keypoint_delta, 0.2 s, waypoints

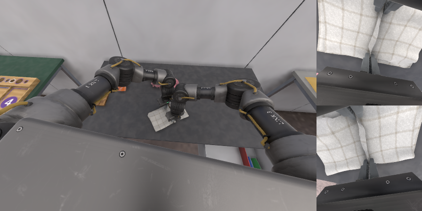R 105 699 285, 0 100 0, 90 0 45, 6. L 54 699 388, 1 100 0, -90 1 -45, 3. Base. Head 12 60. Camera 1523, 0 87 50, 100 0 0

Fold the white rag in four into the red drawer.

R500478500496501498504501502 L500478500503499503495500499 B500500500
